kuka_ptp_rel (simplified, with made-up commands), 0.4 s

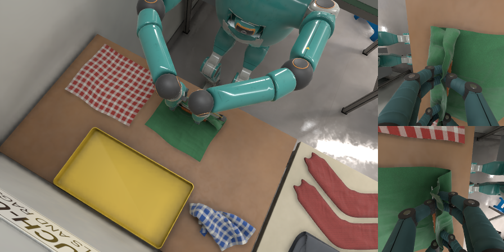R joints 124 39 -76 59 109 -107 -130, 570 -71 848, -32 0 -95, -95 0 32, 0, tips 0 -6 143, 12 3 144, -12 3 144. L joints 132 33 -90 53 -61 100 47, 572 33 849, -30 1 -95, 95 -1 -30, 0, tips 0 6 144, 12 -2 145, -12 -2 145. Torso joints 309. Base. Camera 912 98 1669, -31 -10 -95, -49 87 7

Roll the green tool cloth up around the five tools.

R: PTP_REL {A1 -0.16, A2 -0.91, A3 -0.17, A4 -1.70, A5 0.01, A6 -0.57, A7 -0.77}
L: PTP_REL {A1 -0.34, A2 -0.53, A3 -0.03, A4 -1.16, A5 0.08, A6 0.34, A7 -0.67}
